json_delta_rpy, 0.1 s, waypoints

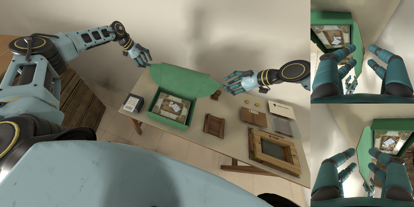R 564 -221 318, 34 48 -81, -94 21 -27, 25, tips 19 -21 131, 19 21 131, -19 21 131, -19 -21 131. L 615 233 302, 22 -57 -79, 97 8 21, 25, tips 19 20 131, 19 -21 131, -19 -21 131, -19 20 131. Base. Camera 118 20 728, 48 16 -87, 31 -95 0

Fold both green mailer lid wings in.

{"right": {"position": {"x": 19.1, "y": 1.5, "z": -16.3}, "rotation": {"roll": 3.5, "pitch": 2.4, "yaw": 0.7}, "thumb": {"thumb_x": 0.0, "thumb_y": 0.0, "thumb_z": -0.5}, "index": {"index_x": 0.0, "index_y": -0.1, "index_z": 0.1}, "middle": {"middle_x": 0.0, "middle_y": -0.2, "middle_z": -0.3}, "ring": {"ring_x": 0.0, "ring_y": 0.1, "ring_z": 0.1}}, "left": {"position": {"x": 0.2, "y": 0.8, "z": -0.2}, "rotation": {"roll": 0.1, "pitch": -0.1, "yaw": -0.3}, "grip": 0.23, "thumb": {"thumb_x": 0.0, "thumb_y": 1.0, "thumb_z": 0.2}, "index": {"index_x": 0.0, "index_y": 0.1, "index_z": 0.1}, "middle": {"middle_x": 0.0, "middle_y": 0.1, "middle_z": 0.1}, "ring": {"ring_x": 0.0, "ring_y": 0.3, "ring_z": 0.1}}, "base": {"forward": 0.1, "left": -0.2, "turn_left": 0.0}}
